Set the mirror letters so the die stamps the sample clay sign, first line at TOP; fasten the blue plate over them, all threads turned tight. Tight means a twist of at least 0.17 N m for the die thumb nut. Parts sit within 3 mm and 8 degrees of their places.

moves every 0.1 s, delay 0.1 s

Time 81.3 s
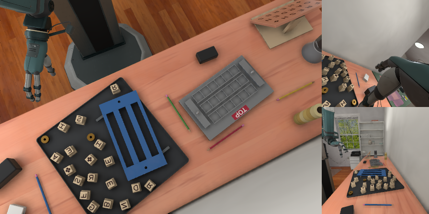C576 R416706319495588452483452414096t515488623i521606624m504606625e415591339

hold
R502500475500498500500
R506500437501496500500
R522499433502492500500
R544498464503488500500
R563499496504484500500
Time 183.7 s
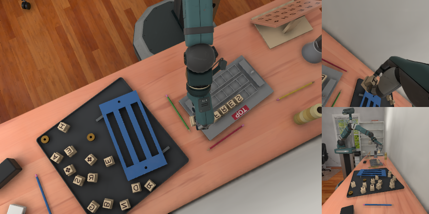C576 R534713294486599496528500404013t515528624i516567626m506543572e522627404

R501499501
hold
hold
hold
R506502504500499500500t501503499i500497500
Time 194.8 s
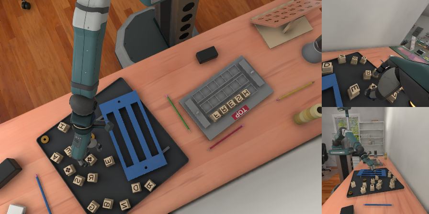C576 R445749267524595478440496420029t515516624i515578626m506543574e467653376

R485527498
R494521500
R498511501
R499504501500500500500
hold
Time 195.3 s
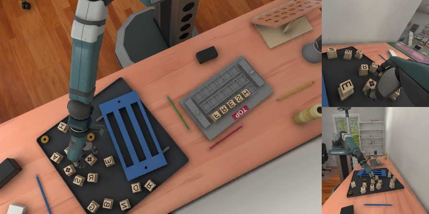C576 R440760266524594476437496422029t515516624i515578626m506543574e463664373

hold
R500505500500501499500t500505500i500494500
R499510499499501499500
R499513499499501499500t500505500i500494500
R498511499499501499500t500504500i500494500
R499507500t500504500i500494500
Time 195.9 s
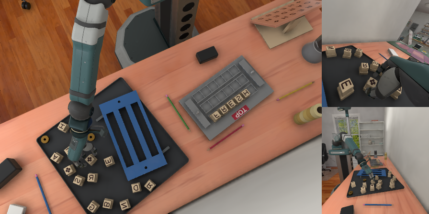C576 R440763266524594475436497423022t515521624i515573626m506543574e463667373

Rt500504500i500494500
Rt500504500i500494500
Rt500504500i500494500
Rt499504500i500493500
Rt500501500i500497499
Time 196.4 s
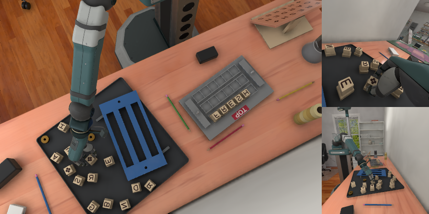C576 R440765266525594475435497424013t515526624i515565626m506543574e463668373

R500500500502497502500m500500499
R500501499504493505500
R501500498506488509500
R502500498508482513500
R503500498509477517500
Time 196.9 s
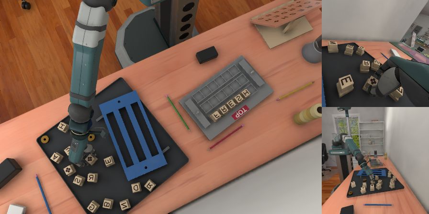C576 R440765265520596481443496418013t516525625i515563625m506543573e463670372

R504500498509473519500
R504501499507472521500
R504501500505472521500
R504501500502474520500
R504501500501478518500
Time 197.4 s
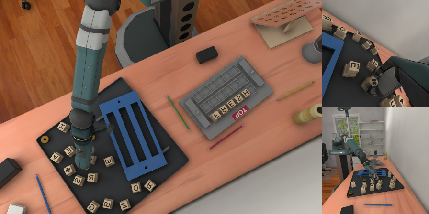C576 R440765265491600497486496401013t516525625i515563625m506543573e465673371

R503501501500484514500
R502501501500489509500
R501500501500495505500
R500499500
R500492500500500500500
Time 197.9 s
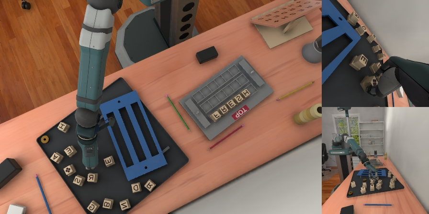C576 R440766265470595493513496401014t516525625i515563625m506543573e467671371

R500483500
R501470500
R504462501
R514459503500499499500
R527461507501497499500
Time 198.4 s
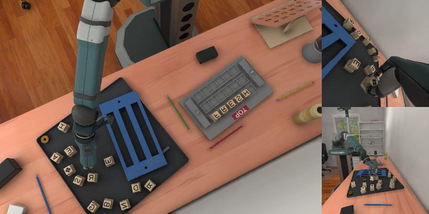C576 R441755265471595492513496401014t516525625i515563625m506543573e467663373

R540463510501496499500
R549464512502495498500
R555466512502495497500
R558468513502494497500
R560470513502493498500
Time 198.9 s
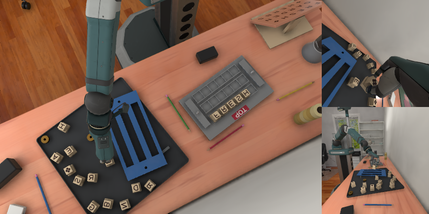C576 R461736270474596492520497402014t516525625i515563625m506543573e476643379

R561471513502493498500
R561471513502493497500
R560471513502494497500
R556472513502494498500
R550475511502494498500
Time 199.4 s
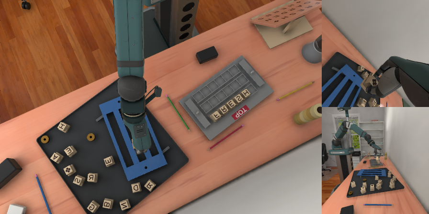C576 R491721277478597492531499405014t516525625i515563625m506543573e488630386

R538482508502495499500
R526488505
R514494503501499499500
hold
hold
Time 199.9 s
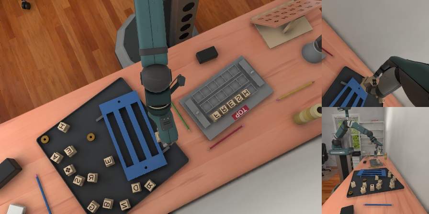C576 R508713281481598493538501407014t516525625i515563625m506543573e494626390

hold
B499500500
B490500500
B475500500
B459500501
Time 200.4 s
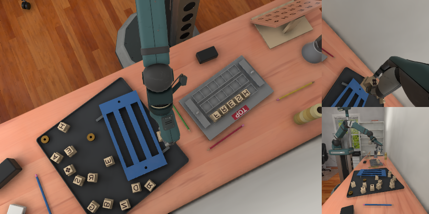C576 R510713282481598493538501407014t516525625i515563625m506543573e495626391

B452500501
B453500501
B464500500
B481500500
hold
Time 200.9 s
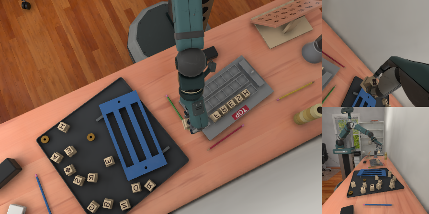C576 R530713292481598493538501408014t516525625i515563625m506543573e514626400

hold
hold
hold
hold
hold
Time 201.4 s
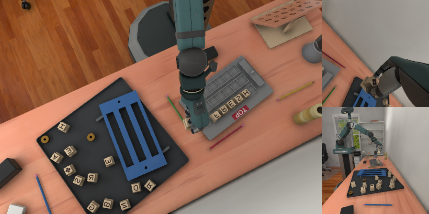C576 R530713291481598493538501408014t516525625i515563625m506543573e515626401

hold
hold
R506502504500499500500t499503499m500500499
R513505509499498499500t499504499i500497500m500500498
R524509517499497499500t500505499m500500497
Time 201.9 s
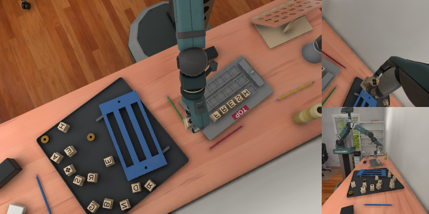C576 R531714292481598493539501408013t515525625i515563625m506543573e516626401

R533513523499496498500i501496499
R541517529499495498500m500500498
R547519532498494497500
R550519534498493497500
R551520534499493497500
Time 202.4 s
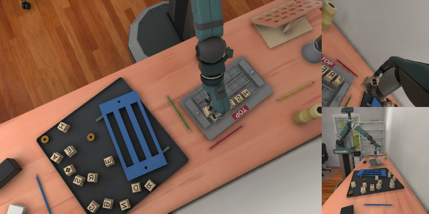C576 R550722305486598488546496411013t515526624i516563626m506544570e521622406

R550520534499492497500
R550520534499492497500
R550520534499492497500
R551521534499492497500
R549523532499492496500
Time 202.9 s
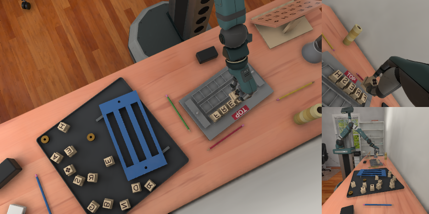C576 R575732322492598485558492419013t515526624i516563626m506543570e531621410

R546525531499493496500
R539527527500494497500
R532529522500495498500
R521534514500496498500
R511537508
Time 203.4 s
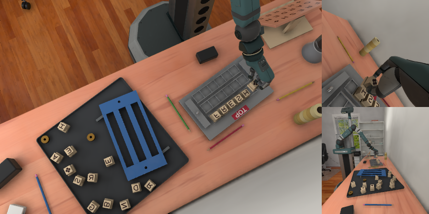C576 R595746335498599483566488426013t515526624i516563626m506543570e542627410

R505532504
R502522501
R501511500
R500504500
hold
